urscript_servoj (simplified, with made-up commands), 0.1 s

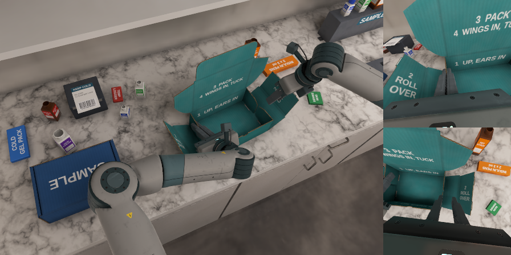R joints 92 40 -73 95 82 -94 43, 704 -223 136, 29 8 -95, 19 -98 -3, 30. L joints 94 16 -107 111 32 -94 111, 719 47 51, 84 17 -52, 19 -98 0, 2. Torso joints 645. Base. Camera 268 257 872, 47 -20 -86, -31 -95 5
right: servoj([1.6045, 0.6961, -1.2815, 1.6603, 1.4256, -1.6366, 0.7533])
right: rq_move(196)
left: servoj([1.6387, 0.2847, -1.8604, 1.9315, 0.5563, -1.6493, 1.9446])
left: rq_move(251)
set_torso([0.645])
set_base([0.000, 0.000, 0.0000])

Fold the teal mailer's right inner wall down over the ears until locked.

right: servoj([1.5824, 0.8228, -1.2328, 1.7445, 1.3310, -1.4488, 0.7286])
left: servoj([1.6327, 0.2843, -1.8651, 1.9261, 0.5567, -1.6416, 1.9428])
left: rq_move(255)
set_base([0.000, 0.000, -0.0003])
